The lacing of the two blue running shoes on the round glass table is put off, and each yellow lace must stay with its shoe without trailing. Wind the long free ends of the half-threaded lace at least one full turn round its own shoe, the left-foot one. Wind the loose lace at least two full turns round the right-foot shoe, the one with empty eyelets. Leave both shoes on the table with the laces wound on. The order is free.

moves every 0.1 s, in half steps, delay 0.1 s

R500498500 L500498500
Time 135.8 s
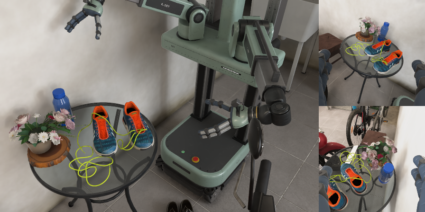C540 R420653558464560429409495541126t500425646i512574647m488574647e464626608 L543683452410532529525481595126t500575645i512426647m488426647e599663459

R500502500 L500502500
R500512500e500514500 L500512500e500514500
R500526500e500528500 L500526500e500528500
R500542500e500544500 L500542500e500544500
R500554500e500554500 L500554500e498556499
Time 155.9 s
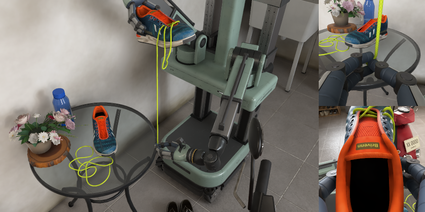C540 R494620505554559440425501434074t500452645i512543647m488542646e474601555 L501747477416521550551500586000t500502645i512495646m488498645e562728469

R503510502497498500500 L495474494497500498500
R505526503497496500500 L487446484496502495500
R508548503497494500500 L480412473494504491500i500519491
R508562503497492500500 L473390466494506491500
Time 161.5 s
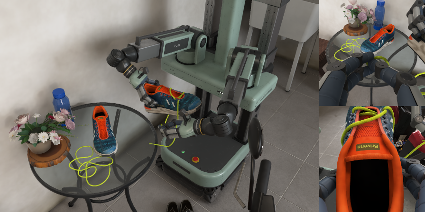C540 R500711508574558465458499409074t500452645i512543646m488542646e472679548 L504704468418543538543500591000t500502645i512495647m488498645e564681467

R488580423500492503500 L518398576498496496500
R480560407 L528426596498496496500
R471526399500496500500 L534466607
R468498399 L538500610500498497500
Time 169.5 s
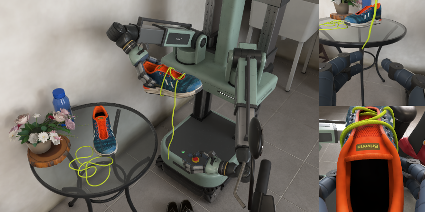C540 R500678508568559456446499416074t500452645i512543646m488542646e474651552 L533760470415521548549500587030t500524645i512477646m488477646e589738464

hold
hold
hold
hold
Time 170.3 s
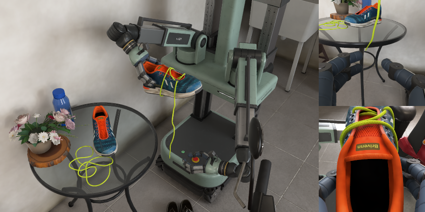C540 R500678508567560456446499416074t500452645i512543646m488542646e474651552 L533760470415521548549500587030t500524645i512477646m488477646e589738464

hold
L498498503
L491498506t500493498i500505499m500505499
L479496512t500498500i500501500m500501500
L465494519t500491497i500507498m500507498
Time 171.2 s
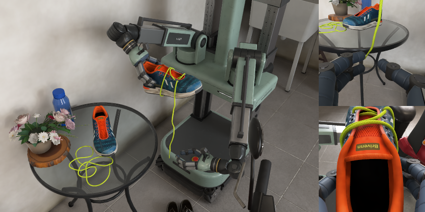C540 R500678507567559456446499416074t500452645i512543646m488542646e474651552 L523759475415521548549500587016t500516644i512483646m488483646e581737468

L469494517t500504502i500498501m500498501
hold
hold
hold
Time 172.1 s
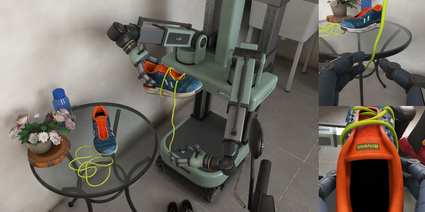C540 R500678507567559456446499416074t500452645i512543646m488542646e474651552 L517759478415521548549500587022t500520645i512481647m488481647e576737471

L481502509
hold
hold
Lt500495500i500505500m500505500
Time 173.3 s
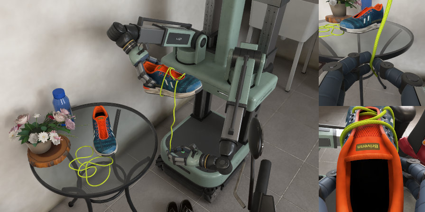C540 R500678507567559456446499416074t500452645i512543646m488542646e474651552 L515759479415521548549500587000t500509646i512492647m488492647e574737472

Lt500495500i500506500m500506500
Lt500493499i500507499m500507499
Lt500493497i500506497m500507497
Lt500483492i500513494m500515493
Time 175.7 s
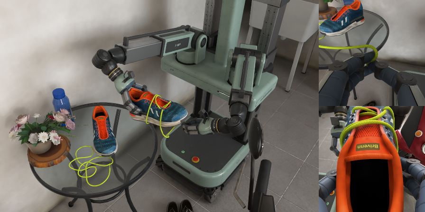C540 R485702487568559457447499415074t500452645i512543646m488542646e459671532 L531730499426547548555500584000t500501644i512498646m488498647e583700493

R510604490499498502500 L479372509488510482500
R524600500499498502500 L460376498488510482500
R543588518 L440392477487510481500
R554572535500496500500 L427410458485510482500
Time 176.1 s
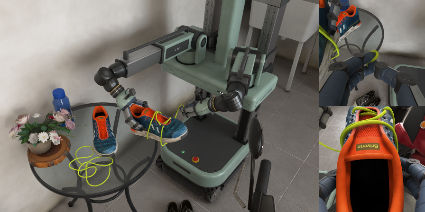C540 R488720486568559458448498414074t500452645i512543646m488542646e462686531 L526710499436559548560500580000t500501644i512498646m488498647e574678492

R556546552502496501500 L422440440485510482500
R552522561502494501500 L427468429485510482500
R541500560 L442496430486510485500
R530486555500494500500 L457514436489510488500
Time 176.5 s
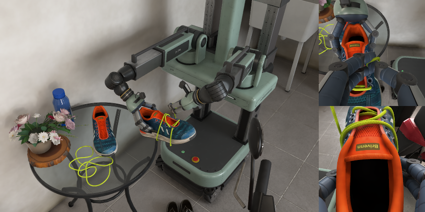C540 R497726496569560460451498413073t500452645i512543646m488542646e471691540 L514703488446570547565500576000t500501644i512498646m488498647e558667481

R518478544 L472522449491506491500
R513480534500496500500 L480520462493504493500
R508484520 L491512479495502497500
R503490510
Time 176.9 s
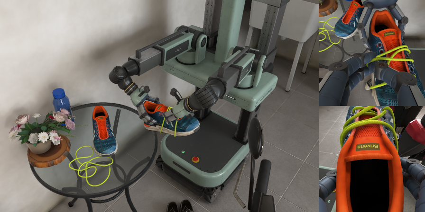C540 R500724502569561461452498412074t500452645i512543646m488542646e474688545 L510706480451575545568499574000t500501644i512498646m488498647e551667474

hold
hold
L500498500
hold
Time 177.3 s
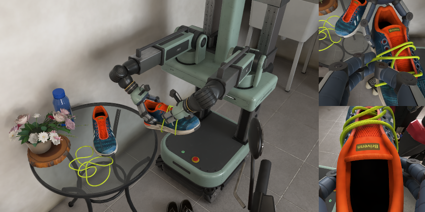C540 R500723502569561462453498412074t500452645i512543646m488542646e474688545 L510707480451575545568500574000t500501644i512498646m488498647e551667473

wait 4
Lt500484490i500514492m500515491
Lt500499497i500500497m500501497
Lt500514501i500489500m500489500
Lt500521502i500482500m500482500
Lt500525504i500479501m500477501
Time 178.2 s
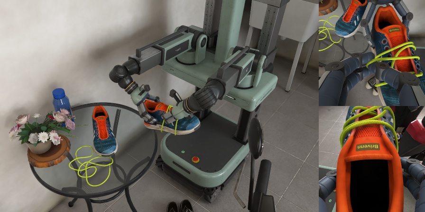C540 R500723502569561462453498412074t500452645i512543646m488542646e474688545 L510706480451575545568500574002t500510643i512490645m488490646e551667473

Lt500517502i500485501
Lt500507501i500493501m500493501
Lt500501500m500499500
Lt500499500m500501500
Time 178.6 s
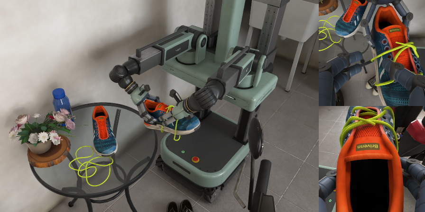C540 R500723502569561462453498412074t500452645i512543646m488542646e474688545 L510706480451575545568500574032t500525646i512476647m488476647e551667473

Li500501500m500501500
hold
hold
hold
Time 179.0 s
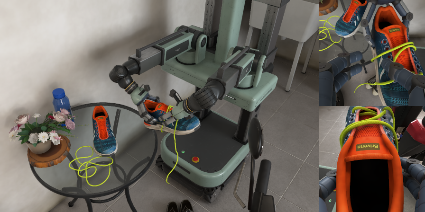C540 R500723502569561462453498412074t500452645i512543646m488542646e474688545 L510706480451575545568500574030t500524645i512477647m488477647e551667473

L500498500
L500498497
L499496494
L498494486
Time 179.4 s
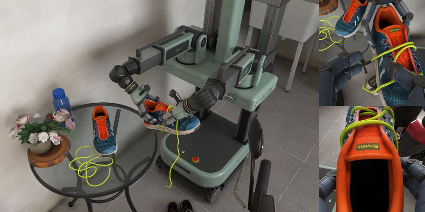C540 R500723502569561462453498412074t500452645i512543646m488542646e474688545 L509706479451575545568500574030t500524645i512477647m488477647e551667473

L494490477
L492484460
R499496502 L492476445
R498494503 L494466435
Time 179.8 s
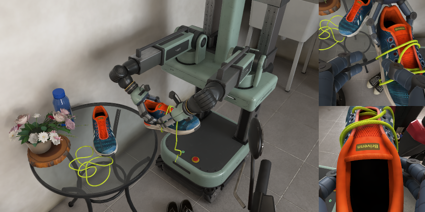C540 R500723502569561462453498412074t500452645i512543646m488542646e474688545 L508704473451575545568500574030t500524645i512477647m488477647e550665467

R497494505500502500500 L499458428
R492492511503508502500 L505454430497498500500
R485488521505514503500 L508454440
R476482534507520505500 L509462455
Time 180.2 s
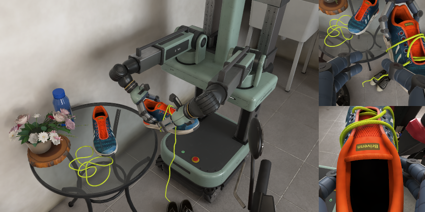C540 R499722504567563460449499414074t500452645i512543646m488542646e474687548 L509697461451575544567501574030t500524645i512477647m488477647e550658456

R465478546510528507500 L505474472
R458474556513534509500 L504484483
R455470561515538510500
R452470564514540512500
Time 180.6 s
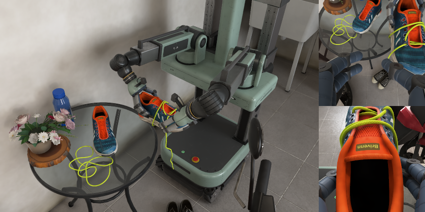C540 R492719513555569453434502425074t500452645i512543646m488542646e475681559 L510694457451575544567501574030t500524645i512477647m488477647e550655452

R450470565514540512500
R450478565515540510500
R451488563513538509500
R450508560511532508500
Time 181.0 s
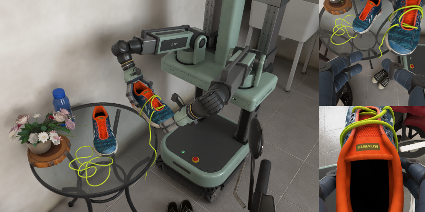C540 R483715523538576448418502443074t500452645i512543646m488542646e477675571 L510694457451575544567501574030t500524645i512477647m488477647e550655452

R451532559509526509500
R452560554508520506500
R454584551507516505500
R457596543505512503500
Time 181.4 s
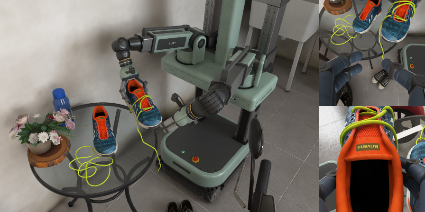C540 R474725533528581448411501455074t500452645i512543646m488542646e476680580 L510694457451575544567501574030t500524645i512477647m488477647e550655452

R464600538505510503500
R472596526505508503500
R482586512505506503500
R493572495505504503500
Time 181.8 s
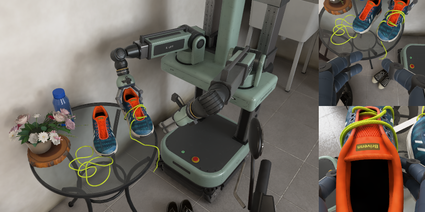C540 R468742538523583449408501460074t500452645i512543646m488542646e475693583 L510694457451575544567501574030t500524645i512477647m488477647e550655452

R502560484505502503500
R507548480505500503500
R507538483505500503500
R506528487
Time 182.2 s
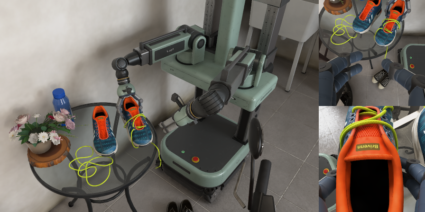C540 R469752535521585451408500461074t500452645i512543646m488542646e476700580 L510694457451575544567501574030t500524645i512477647m488477647e550655452

R503518492
R502510497
hold
R500500500
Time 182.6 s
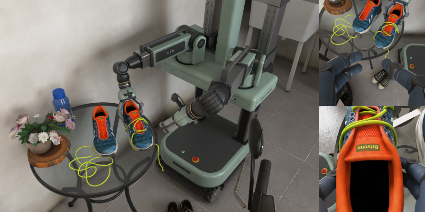C540 R469755534521585452408500461074t500452645i512543646m488542647e476701579 L510694457451575544567501574030t500524645i512477647m488477647e550655452

hold
hold
hold
hold
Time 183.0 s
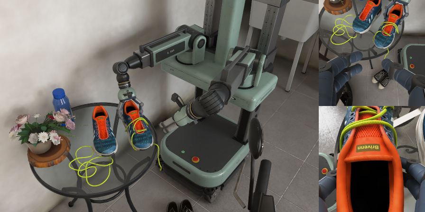C540 R469755534521585452408501461074t500452645i512543646m488542647e476702579 L510694457451575544567501574030t500524645i512477647m488477647e550655452

hold
hold
hold
hold
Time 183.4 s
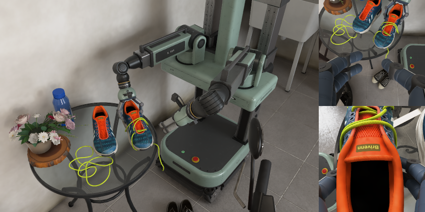C540 R469755534521585452408501461074t500452645i512543646m488542647e476702579 L510694457451575544567501574030t500524645i512477647m488477647e550655452

hold
hold
R500488500498498499500 L503506502500500503500
R500474500497496498500 L507516507502498504500
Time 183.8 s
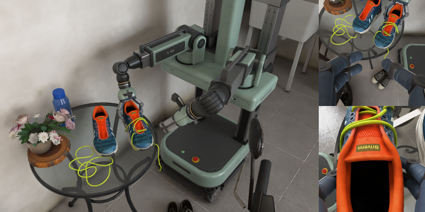C540 R469754534521585452408501460074t500452645i512543646m488542647e476701579 L510694457450575544567501574030t500524645i512477647m488477647e550655452

R500454500495492497500 L511528512504496508500
R501436498492488497500 L515540518508496510500
R502416497491484496500 L520554524511496512500
R506402495490482493500 L525566527511494515500
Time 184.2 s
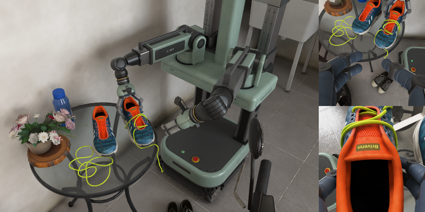C540 R469745534526583451411501454074t500452645i512543646m488542647e473695579 L512700460445570546565502576030t500524645i512477647m488477647e555664454

R510388492489480492500 L530576531513492516500
R514380488485478490500 L530582533515492518500
R520376482485476490500 L531586532513492519500
R526376477486474488500 L533590530513492519500
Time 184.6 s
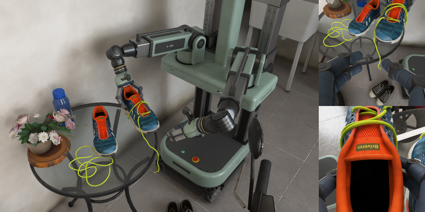C540 R472725532536578449418502443074t500452645i512543646m488542647e469682577 L517714465436560548561502579030t500524645i512477647m488477647e564681459

R532378471486474488500 L535590527515492520500
R535380468485474490500 L536592523515492520500
R541386463485476490500 L535592517515492520500
R547392457485476490500 L535594513515492520500
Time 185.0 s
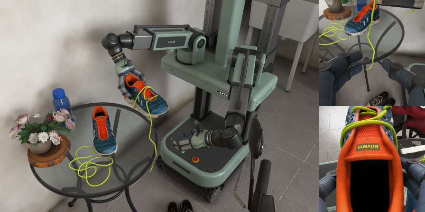C540 R478704526549572450427501431074t500452645i512543646m488542647e467668571 L522730469427547550557503582030t500524645i512477647m488477647e574701463

R556400451488478489500 L535594505516492519500
R561408448488478489500 L535592503516492519500
R565418443488480489500 L533588501515492518500
R565428443487480491500 L532582500512492518500
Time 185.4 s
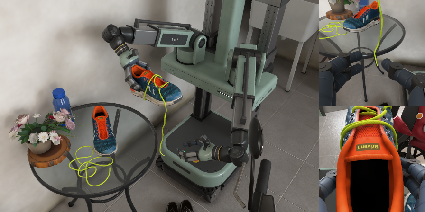C540 R489688517559566453437500422074t500452645i512543646m488542647e470657562 L528746470420533550553501585030t500524645i512477647m488477647e583721464

R557440450490484493500 L527572500511494515500
R550452457492486494500 L523560499509496511500
R537464468495490494500 L517544500508496510500
R529474476495494494500 L512532501
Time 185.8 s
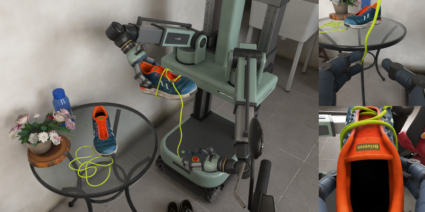C540 R498679509565561456445499417074t500452645i512543646m488542647e474652553 L532758470416523548550500587030t500524645i512477647m488477647e588736464

R515482489 L506518502502498504500
hold
hold
hold
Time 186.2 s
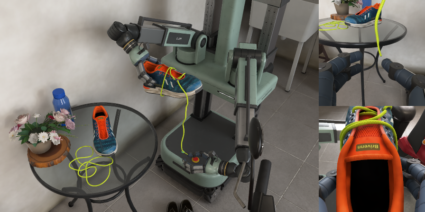C540 R500677508567560456445499416074t500452645i512543646m488542647e475651552 L533760470415521548549500587030t500524645i512477647m488477647e589739464

hold
hold
hold
hold
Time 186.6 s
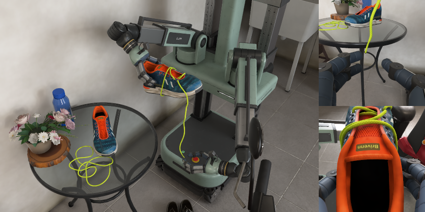C540 R500677508567560455445499416074t500452645i512543646m488542647e475651552 L533760470415521548549500587030t500524645i512477647m488477647e589739464

R500498500
hold
hold
hold
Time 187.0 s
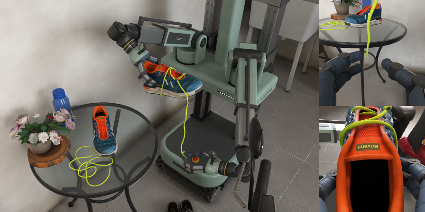C540 R500678507567560455445499416074t500452645i512543646m488542647e475651552 L533760470415521548549500587030t500524645i512477647m488477647e589739464

hold
hold
hold
hold
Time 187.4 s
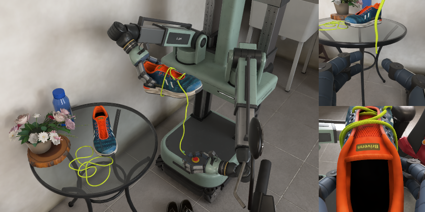C540 R500678507567560455445499416074t500452645i512543646m488542647e475651552 L533760470415521548549500587030t500524645i512477647m488477647e589739464

hold
hold
hold
hold
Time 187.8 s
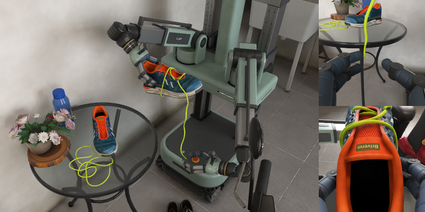C540 R500678507567560455445499416074t500452645i512543646m488542647e475651552 L533760470415521548549500587030t500524645i512477647m488477647e589739464

hold
hold
hold
hold
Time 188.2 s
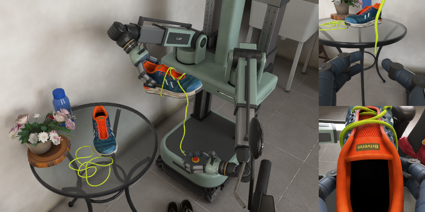C540 R500678507567560455445499416074t500452645i512543646m488542647e475651552 L533760470415521548549500587030t500524645i512477647m488477647e589739464

hold
hold
hold
hold
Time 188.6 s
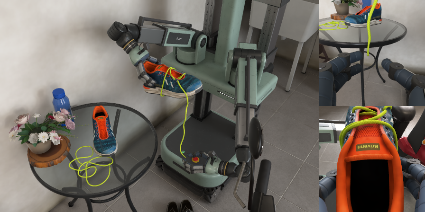C540 R500678507567560455445499416074t500452645i512543646m488542647e475651552 L533760470415521548549500587030t500524645i512477647m488477647e589739464

hold
hold
hold
hold
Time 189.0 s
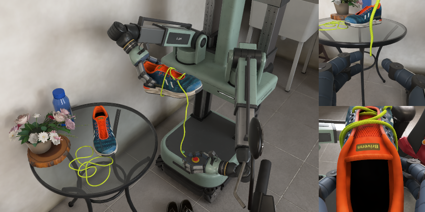C540 R500678507567560455445499416074t500452645i512543646m488542647e475651552 L533760470415521548549500587030t500524645i512477647m488477647e589739464

hold
L499490502t500497500i500503500m500503500
L495482504t500497499
L492470504t500490497i500508498m500508498
L488464506t500496499i500503499m500503499
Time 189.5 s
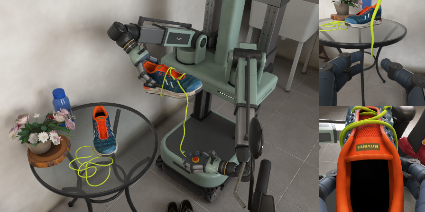C540 R500678507567560455445499416074t500452645i512543646m488542647e475651552 L533758470415521548549500587025t500522645i512480646m488479646e589737465

L489464505t500491497i500507498m500507498
L491470506t500501501i500501501m500501501
L495480504t500496499i500505499m500505499
Lt500505503i500496502m500496502
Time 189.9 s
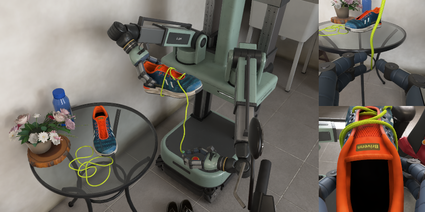C540 R500678507567560455445499416074t500452645i512543646m488542647e475651552 L531753471415521548549500587014t500516643i512485646m488484646e587732466

Li500496501m500496501
Lt500505502
hold
hold
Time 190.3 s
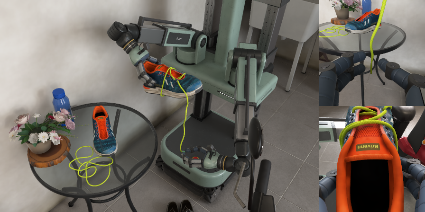C540 R500678507567560455445499416074t500452645i512543646m488542647e475651552 L531752471415521548549500587021t500520646i512481647m488481647e587732466

L492500504
L486502510
L479504512
L480504511
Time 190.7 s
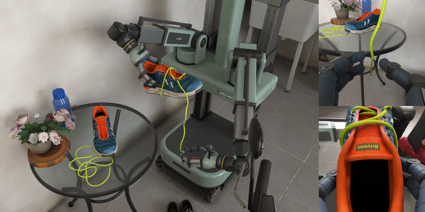C540 R500678507567560455445499416074t500452645i512543646m488542647e475651552 L529753472415521548549500587022t500520646i512481647m488481647e586732467

L485502507
hold
hold
Lt500495500i500505500m500505500
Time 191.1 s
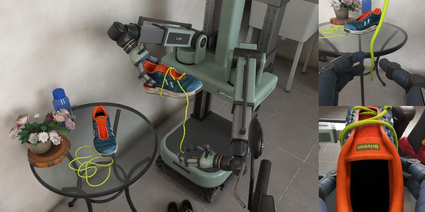C540 R500678507567560455445499416074t500452645i512543646m488542647e475651552 L527753473415521548549500587022t500520646i512481647m488481647e584733467

hold
Lt500495500i500505500m500505500
Lt500495500i500505500m500505500
Lt500495500i500505500m500505500
